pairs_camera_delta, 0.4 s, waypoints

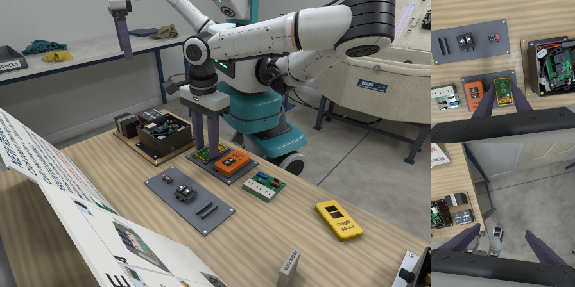R -314 -324 898, 2 83 55, -40 -50 77, 128. L -25 13 688, 3 83 55, -70 -38 60, 42. Base. Camera 1319, -2 -83 -55

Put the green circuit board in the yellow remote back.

L: position x=+1 y=-4 z=-3 | base forward=+0 left=+0 turn_left=+0.0
